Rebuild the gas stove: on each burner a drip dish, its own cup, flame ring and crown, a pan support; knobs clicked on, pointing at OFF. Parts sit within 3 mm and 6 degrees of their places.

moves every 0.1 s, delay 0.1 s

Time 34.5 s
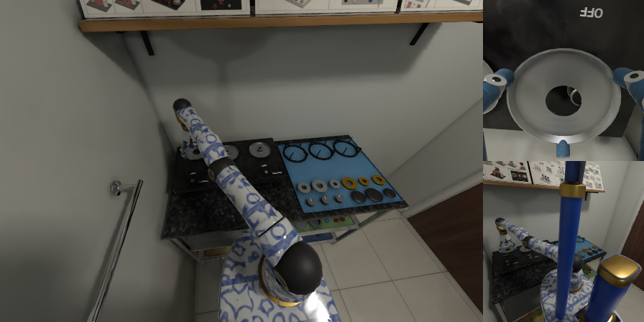C549 R437654401500600500404500528117t500433647i559532648m443532648e482609335

hold
hold
R496501500e505474500
R495501500e507469499
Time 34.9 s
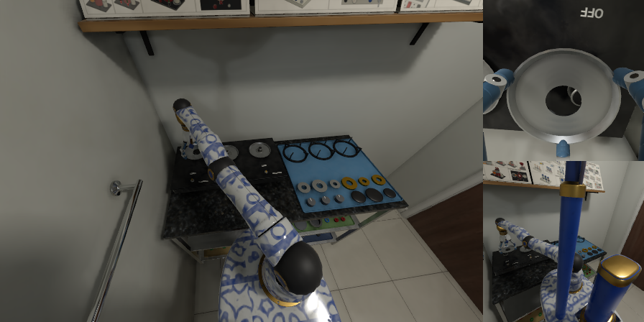C549 R437655401500600500404500529117t500433647i559532648m443532648e483605335

hold
hold
hold
hold
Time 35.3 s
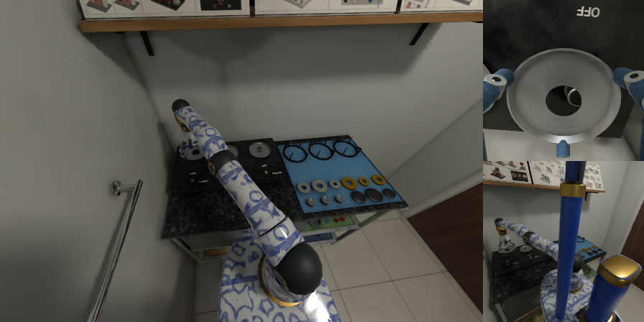C549 R436655401500600500404500529117t500433647i559532648m443532648e484601335

R508500502
R517501504m514490501
R526501505
R530502505
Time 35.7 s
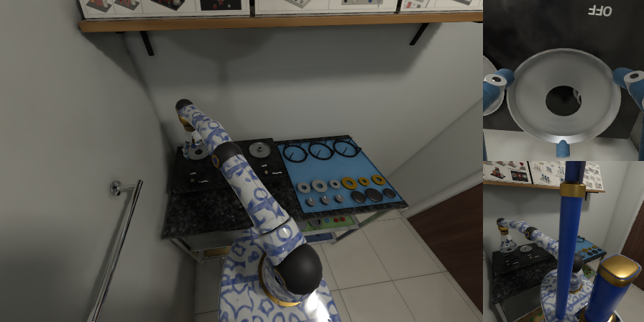C549 R442655403500600500404500529117t500433647i558532648m442532648e490589337

R526502505
R518501504
R509500502
hold
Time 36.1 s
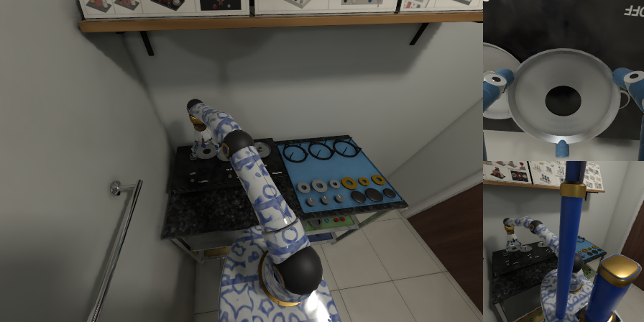C549 R451656404500600500404500529117t500433647i558532648m442531648e496583337

hold
Ri485490501m515492501
B500501500
B500507500
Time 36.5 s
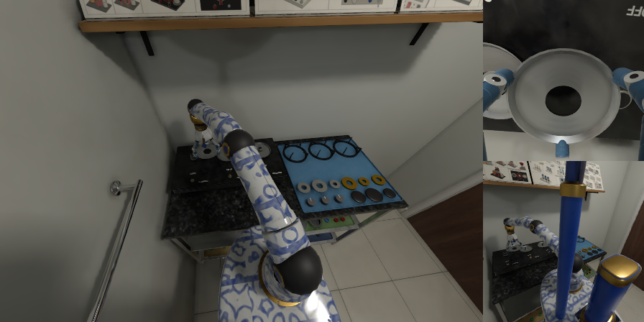C549 R451656404500600500404500529117t500433647i558532648m443532648e496583337

B500518500
B500528499
B500534499
B500534499
